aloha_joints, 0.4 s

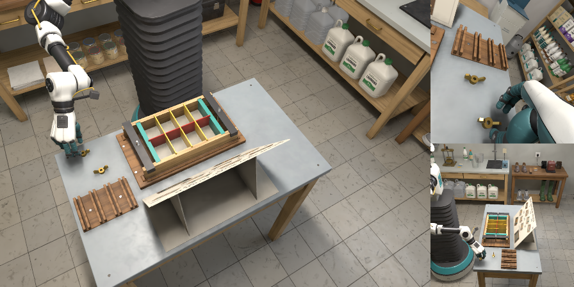R joints -8 62 91 34 -54 48, 415 -602 54, 0 0 -100, 81 -59 0, 34, tips 15 22 124, 24 71 125, 6 71 125, -10 40 66, -21 39 59. Torso joints 391. Base. Camera 1154 -610 970, -43 36 -83, 60 80 4
[-0.148, 1.077, 1.592, 0.601, -0.934, 0.841, 0.35, 0.015, 0.022, 0.124, 0.024, 0.071, 0.125, 0.006, 0.071, 0.125, -0.010, 0.040, 0.066, -0.021, 0.039, 0.059, 0.391, 0.000, 0.000, 0.000]

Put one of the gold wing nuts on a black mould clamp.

[-0.098, 0.967, 1.526, 0.519, -0.924, 0.784, 0.35, 0.015, 0.022, 0.124, 0.024, 0.071, 0.125, 0.006, 0.071, 0.126, -0.010, 0.040, 0.066, -0.021, 0.039, 0.060, 0.391, 0.000, 0.000, 0.000]
